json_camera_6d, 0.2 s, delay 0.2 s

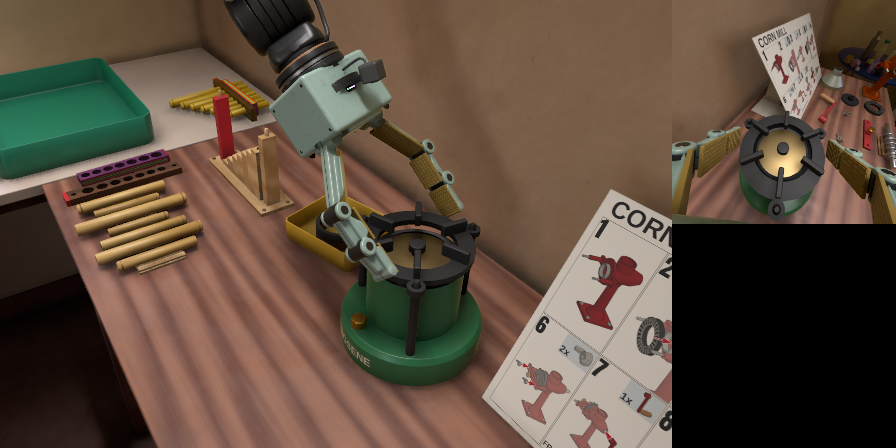R 106 18 742, 55 83 7, -60 46 -65, 154. Camera 1397, 0 -82 -58
{"arm": {"position": [0.106, 0.018, 0.742], "rotation": [0.575, -0.317, -0.754, -0.601, 0.461, -0.652], "gripper": 0.154}}

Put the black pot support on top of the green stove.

{"arm": {"position": [0.107, 0.011, 0.737], "rotation": [0.575, -0.317, -0.754, -0.601, 0.462, -0.652], "gripper": 0.166}}
